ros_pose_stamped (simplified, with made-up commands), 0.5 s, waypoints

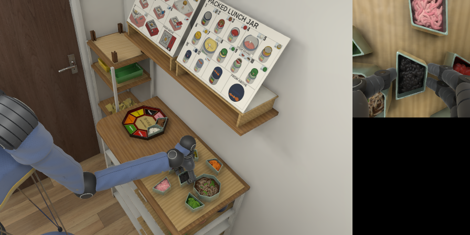R 609 -605 51, 0 0 -100, 44 90 0, 53, tips 0 -38 176, 15 38 178, -15 38 178. Base. Camera -258 -966 1369, 65 32 -69, 48 -88 4
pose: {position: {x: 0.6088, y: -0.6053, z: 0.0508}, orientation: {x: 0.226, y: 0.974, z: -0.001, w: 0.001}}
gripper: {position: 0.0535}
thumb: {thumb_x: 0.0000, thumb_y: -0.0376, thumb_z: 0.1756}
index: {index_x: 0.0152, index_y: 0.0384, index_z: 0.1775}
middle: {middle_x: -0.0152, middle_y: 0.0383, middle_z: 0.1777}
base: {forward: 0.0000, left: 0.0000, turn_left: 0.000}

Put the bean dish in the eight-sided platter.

pose: {position: {x: 0.6287, y: -0.5804, z: 0.1158}, orientation: {x: 0.331, y: 0.943, z: -0.005, w: 0.034}}
gripper: {position: 0.0385}
thumb: {thumb_x: 0.0000, thumb_y: -0.0188, thumb_z: 0.1708}
index: {index_x: 0.0152, index_y: 0.0233, index_z: 0.1745}
middle: {middle_x: -0.0152, middle_y: 0.0203, middle_z: 0.1737}
